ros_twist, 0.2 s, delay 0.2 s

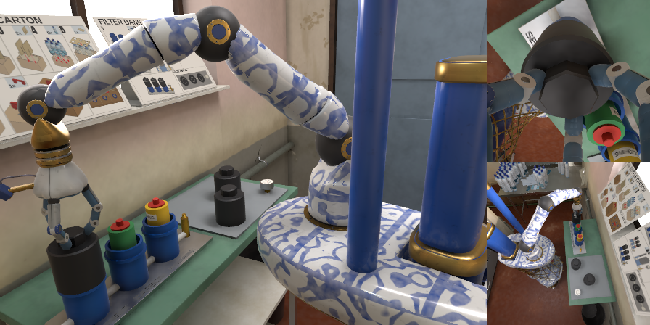R 397 450 200, 1 0 -100, 71 -71 1, 43, tips 0 -30 146, 28 11 147, -20 18 145. Base. Camera -276 679 541, 64 -70 -32, -75 -66 -5

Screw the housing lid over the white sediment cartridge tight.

twist: {linear: {x: 0.000, y: 0.000, z: 0.000}, angular: {x: 0.00, y: 0.00, z: -0.06}}
gripper: {position: 0.037}
thumb: {thumb_x: 0.000, thumb_y: -0.101, thumb_z: 0.040}
index: {index_x: 0.150, index_y: 0.054, index_z: 0.075}
middle: {middle_x: -0.080, middle_y: 0.109, middle_z: 0.055}
cmd_vel: {linear: {x: 0.000, y: 0.000}, angular: {z: 0.00}}
